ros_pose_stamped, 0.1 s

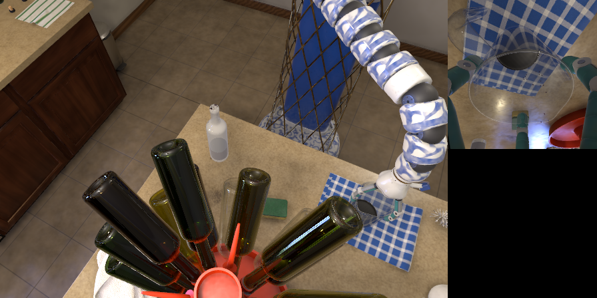R 706 391 135, 13 -10 -99, 98 -11 14, 111, tips 0 -63 147, 53 30 147, -57 33 147. Camera 1244 186 1102, -44 -27 -86, -47 88 -4
pose: {position: {x: 0.7061, y: 0.3909, z: 0.1348}, orientation: {x: 0.743, y: 0.664, z: 0.017, w: 0.079}}
gripper: {position: 0.1106}
thumb: {thumb_x: 0.0000, thumb_y: -0.0634, thumb_z: 0.1468}
index: {index_x: 0.0527, index_y: 0.0304, index_z: 0.1469}
middle: {middle_x: -0.0568, middle_y: 0.0329, middle_z: 0.1471}

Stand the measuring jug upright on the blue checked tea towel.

pose: {position: {x: 0.7060, y: 0.3910, z: 0.1354}, orientation: {x: 0.744, y: 0.664, z: 0.017, w: 0.079}}
gripper: {position: 0.0970}
thumb: {thumb_x: 0.0000, thumb_y: -0.0644, thumb_z: 0.1468}
index: {index_x: 0.0537, index_y: 0.0303, index_z: 0.1469}
middle: {middle_x: -0.0578, middle_y: 0.0329, middle_z: 0.1471}
